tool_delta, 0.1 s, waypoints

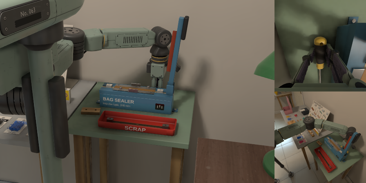R 98 622 1337, 0 100 0, -20 0 -98, 32. Base. Camera 642, 1 41 91, 100 -3 0

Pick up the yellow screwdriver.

R500500500500500499469 B500500500
